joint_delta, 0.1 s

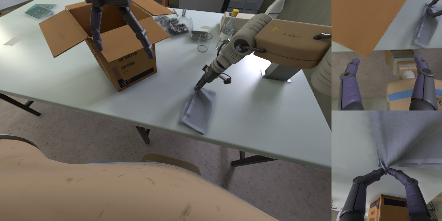R joints 98 -1 -117 52 -50 26 -12, 527 -40 798, 9 33 -94, -97 26 0, 2, tips 0 -10 144, 0 9 144. L joints 151 19 -119 100 -75 52 -106, 360 198 1063, 0 0 -100, 0 -100 0, 126, tips 0 75 146, 0 -74 147. Torso joints 405. Head 14 60. Camera 97 17 1256, 48 12 -87, 24 -97 0

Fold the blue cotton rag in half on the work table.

R492484491475505510495498t500508497i500489495
